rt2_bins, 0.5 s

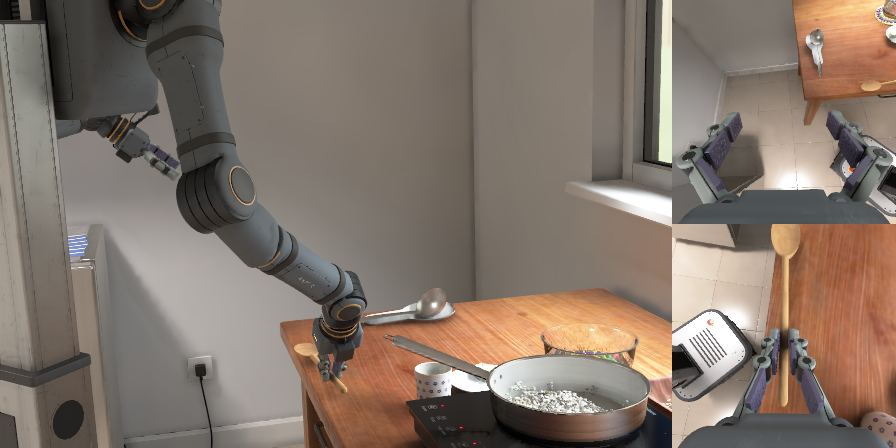R 350 -265 45, 44 44 -79, 76 -64 7, 11. L 570 282 357, 56 -52 -64, -73 -68 -9, 106. Camera -941 -1147 632, 82 54 -20, 54 -84 -5

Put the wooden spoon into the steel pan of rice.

0 104 135 183 96 113 194 255 128 128 128 128 128 128 0
